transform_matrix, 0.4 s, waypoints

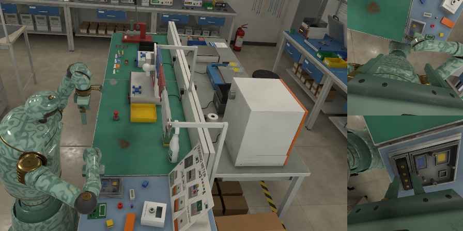R 369 -119 845, 0 0 -100, 100 -2 0, 32. L 346 -48 1254, 0 0 -100, 0 -100 0, 110. Base. Camera 554 -1221 2107, 15 80 -58, 99 -12 9
right matrix: 0.021 1.000 -0.002 0.369 1.000 -0.021 0.005 -0.119 0.004 -0.002 -1.000 0.845; gripper: 0.032
left matrix: 1.000 0.002 -0.001 0.346 0.002 -1.000 0.003 -0.048 -0.001 -0.003 -1.000 1.254; gripper: 0.110
base: 0.000 0.000 0.000

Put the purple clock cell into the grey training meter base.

right matrix: 0.199 0.980 -0.001 0.388 0.980 -0.199 0.005 -0.132 0.004 -0.002 -1.000 0.879
left matrix: 1.000 0.002 -0.001 0.345 0.002 -1.000 0.003 -0.047 -0.001 -0.003 -1.000 1.254
